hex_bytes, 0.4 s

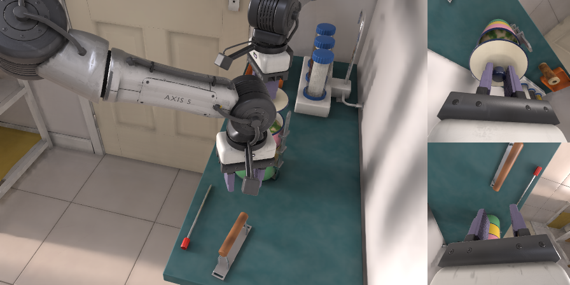R 59 518 468, 0 100 0, -98 0 -19, 42. L 110 443 654, 1 100 1, -26 0 97, 24. Base. Camera 681, 0 67 74, 100 -1 0

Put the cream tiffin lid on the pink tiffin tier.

9728C58BD7FE815BB38E38107F5956810804810FEF800800800
